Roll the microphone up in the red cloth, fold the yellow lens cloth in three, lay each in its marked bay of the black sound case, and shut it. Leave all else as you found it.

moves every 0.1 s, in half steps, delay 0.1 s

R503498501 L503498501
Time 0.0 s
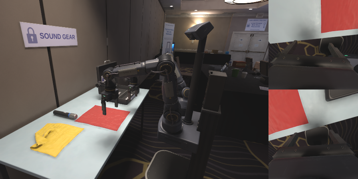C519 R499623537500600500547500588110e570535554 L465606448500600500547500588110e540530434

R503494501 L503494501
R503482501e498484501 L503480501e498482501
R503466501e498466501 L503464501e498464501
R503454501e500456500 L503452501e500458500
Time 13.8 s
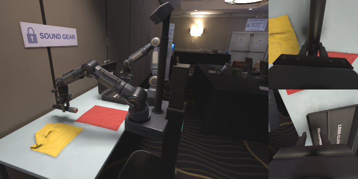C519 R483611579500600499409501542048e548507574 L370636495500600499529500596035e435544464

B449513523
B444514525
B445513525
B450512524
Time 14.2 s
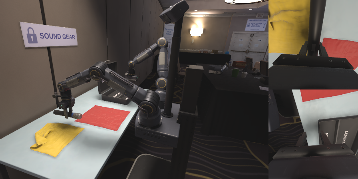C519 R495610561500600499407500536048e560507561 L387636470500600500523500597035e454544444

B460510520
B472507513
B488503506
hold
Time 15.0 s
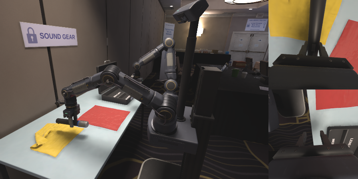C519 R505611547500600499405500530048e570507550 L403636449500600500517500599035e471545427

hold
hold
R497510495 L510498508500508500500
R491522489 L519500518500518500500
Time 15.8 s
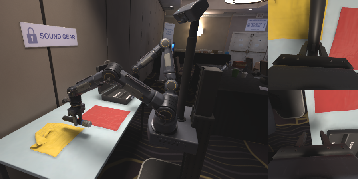C519 R501619543500600499405501530048e560509552 L410637456500600500537500593035e473541428

R473550477 L553504554500550500500
R482536483 L554506553500550500500
R491520489 L554504555502550499500
R497506495 L553504554500548500500
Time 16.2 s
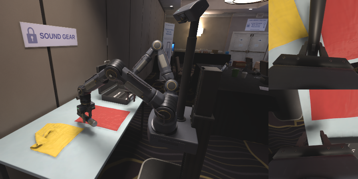C519 R495631538500600500405500530048e545513551 L421639468500600500570500571035e476537431

L554506555500550500500
L553506554500550500500
L553506554502548499500
L554506555502550499500
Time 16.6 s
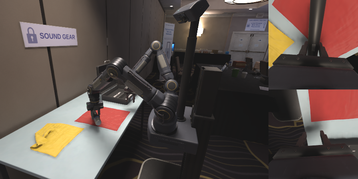C519 R494631537500600500405500530048e544514551 L433641480500600500592500540035e478536435

L553506554500550500500
L554506555500550500500
L554506555500550500500
L549508551500546500500
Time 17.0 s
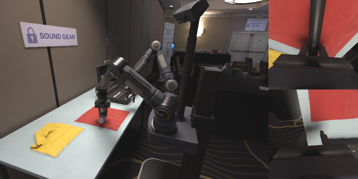C519 R494631537500600500405500530048e544513551 L444643492500600500600500502035e479536440

L541518540500538500500
L531526528500528500500
L517530515503516501500
L506532506
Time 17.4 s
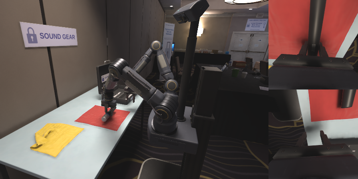C519 R494631538500600500405500530048e544513551 L453647502500600499596500473035e478539447

R502500499 L502524499500500500500
L502512499
hold
R502498499
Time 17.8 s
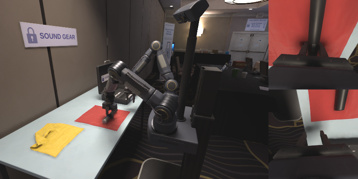C519 R494632538500600500405500530048e544514551 L454653503500600500596500470035e477542449

hold
hold
L502498499500500500512
hold
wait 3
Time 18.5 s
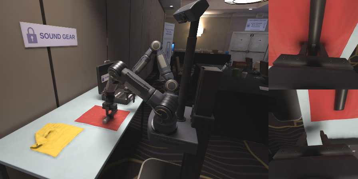C519 R494632538500600500405500530048e544514551 L454653503500600500596500471042e477542449

hold
R500502493 L499492496
R497508485 L498480494
R493516471 L503464483
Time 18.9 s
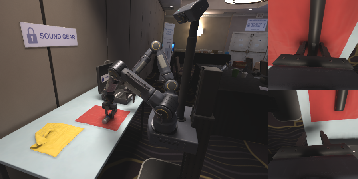C519 R494632537500600500405500530048e544514551 L454652502500600500596500471047e477542448

R485524457 L508446468
R482530445 L521446452
R483534442 L537458437
R485530450 L553482431
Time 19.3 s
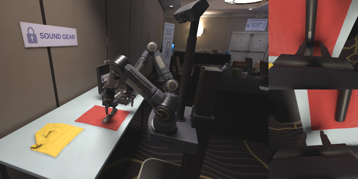C519 R491638527500600500405500530048e535516547 L457642494500600500596500471047e481534441

R485526457 L565506432
R490530468500500500500 L568530440
R496540479 L559546451
R497544488 L544548468
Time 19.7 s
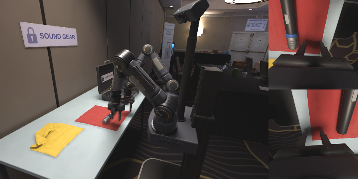C519 R488645518500600500405500530048e526520541 L470645480500600500596500471047e486526433

R498542494 L528544481
R502532499 L513532491
R503518501 L505520497
R503508501 L502510499
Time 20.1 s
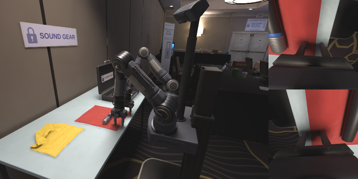C519 R487654517500600500405500530047e519526537 L475654477500600500596500471048e485528437

hold
hold
R503506501499500498460 L500504500499500498460
R503506501499500498460 L500504500499500498460
R503506501501500497460 L502504499499500498460
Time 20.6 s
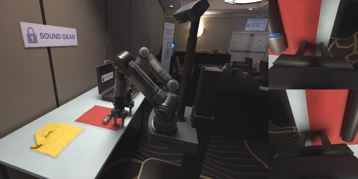C519 R487654517499600500405499530047e518526537 L475654477500600500596500471047e485528437

hold
R504506499501500497460 L503504498499500498465
hold
hold
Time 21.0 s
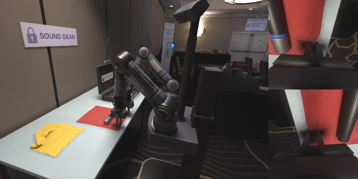C519 R487654517499600501405499530012e518526537 L474654477499600500596501471008e485528437

hold
R507502500 L503500498
R506496501 L502494499
R497480502497500495500 L496478501499500496500
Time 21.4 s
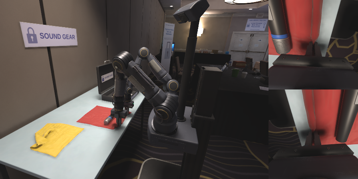C519 R487654517499600501405499530007e518526537 L475654477500600500596500471006e485528437

R486458504496500491500 L486456504497500492500
R477446508496500486500 L474446508496500486500
R465444512494500480500 L463446510493500478500
R457454515491500472500 L456454513491500472500
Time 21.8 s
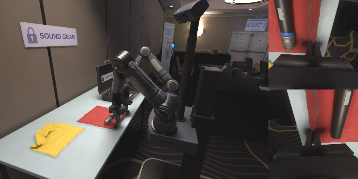C519 R484646518506600498405506530006e521525543 L471646478506600498595494471006e484527431

R452464515490500468500 L452464515490500471500
R451478516490500468500 L451478516492500470500
R451492516492500470500 L452492515490500468500
R452504515492500470500 L454504514489500469500
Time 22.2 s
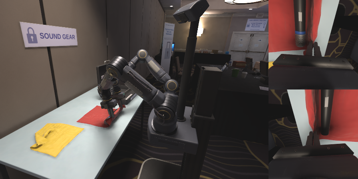C519 R473638522528596491409529528002e515533547 L461638481528596492592471472005e477536431

R457514515490500471500 L456514513491500472500
R466520511493500476500 L463520510492500477500
R474524508495500482500 L474524508492500481500
R483522507496500486500 L483520507496500486500
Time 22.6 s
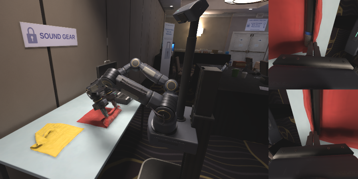C519 R463641525548586485418550526002e503551546 L451641484548586485583449475002e469554440

R489516505497500492500 L489516505497500492500
R497508502499500496500 L496510501499500496500
R500504500
R502500499 L502500499
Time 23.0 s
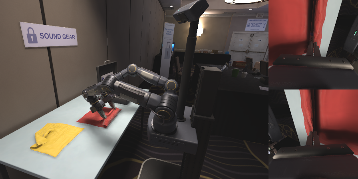C519 R460644526555582483422557524002e498561544 L448644485555582483578443476002e467563445

hold
hold
L502498499
R502500499500500500540 L502498499500500500540
R500498500500500500540 L500496500500500500540
